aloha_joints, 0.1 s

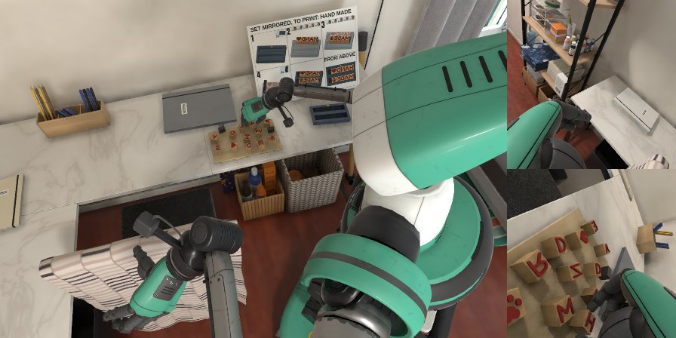R joints 31 48 -28 93 52 -50 -35, 590 -304 33, 30 -28 -91, 67 74 0, 17, tips 15 24 125, 15 70 126, 6 43 74, -10 40 66, -21 39 60. L joints 49 100 -16 144 -118 104 -13, 410 394 378, 80 6 -60, 23 -95 22, 96, tips 15 12 123, 21 -106 124, 4 -106 125, -13 -107 122, -28 -104 102. Torso joints 230. Base. Camera 91 424 981, 33 -47 -81, -86 -51 -5
[0.847, 1.752, -0.283, 2.505, -2.068, 1.811, -0.224, 1.00, 0.015, 0.012, 0.123, 0.021, -0.106, 0.124, 0.004, -0.106, 0.125, -0.013, -0.107, 0.122, -0.028, -0.104, 0.102, 0.548, 0.846, -0.496, 1.617, 0.901, -0.867, -0.617, 0.18, 0.015, 0.024, 0.125, 0.015, 0.070, 0.126, 0.006, 0.043, 0.074, -0.010, 0.040, 0.066, -0.021, 0.039, 0.060, 0.230, 0.000, 0.000, 0.000]

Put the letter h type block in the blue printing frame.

[0.847, 1.752, -0.283, 2.505, -2.068, 1.811, -0.224, 1.00, 0.015, 0.012, 0.123, 0.021, -0.106, 0.124, 0.004, -0.106, 0.125, -0.013, -0.107, 0.122, -0.028, -0.104, 0.102, 0.548, 0.847, -0.496, 1.617, 0.901, -0.868, -0.616, 0.10, 0.014, 0.030, 0.125, 0.015, 0.063, 0.126, 0.006, 0.044, 0.074, -0.010, 0.040, 0.065, -0.021, 0.039, 0.060, 0.230, 0.000, 0.000, 0.000]
